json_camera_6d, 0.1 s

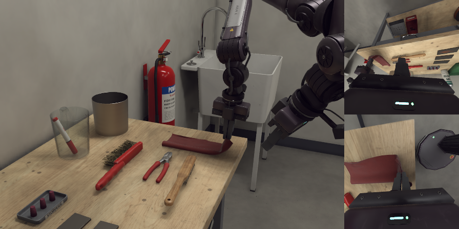R 182 69 1214, -7 91 40, 91 22 -34, 2. L 224 69 858, -40 65 65, -68 27 -69, 0. Camera 582, 1 -93 -38
{"right": {"position": [0.182, 0.069, 1.214], "rotation": [0.401, -0.344, 0.849, 0.913, 0.217, -0.344], "gripper": 0.002}, "left": {"position": [0.224, 0.069, 0.858], "rotation": [0.622, 0.710, -0.330, -0.675, 0.273, -0.685], "gripper": 0.000}}

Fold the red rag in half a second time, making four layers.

{"right": {"position": [0.178, 0.064, 1.212], "rotation": [0.402, -0.344, 0.849, 0.914, 0.212, -0.346], "gripper": 0.000}, "left": {"position": [0.224, 0.069, 0.858], "rotation": [0.622, 0.711, -0.329, -0.675, 0.274, -0.685], "gripper": 0.000}}
